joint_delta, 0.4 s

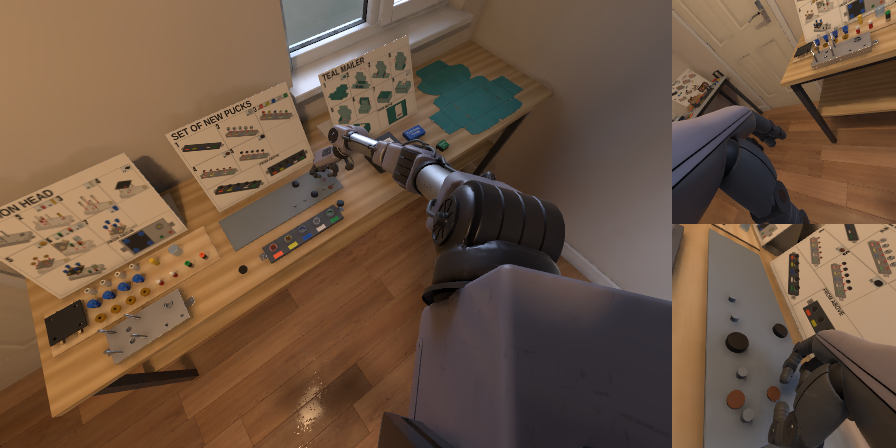R joints 6 49 47 89 -46 -63, 377 -660 16, 0 0 -100, 98 17 0, 11, tips 15 28 108, 22 65 110, 5 44 74, -11 40 66, -27 38 60. L joints -29 19 141 8 -74 16, 320 310 187, 0 0 -100, -100 0 0, 96, tips 15 12 123, 26 -105 124, 5 -106 125, -16 -106 122, -40 -102 103. Torso joints 612. Base. Camera 176 -61 865, 11 -43 -89, -97 -25 0

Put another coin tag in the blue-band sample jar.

R519485480485500490500t500500500i499500500m500500500r500500500l500500500 L501499500500499499500t500500500 B500500500
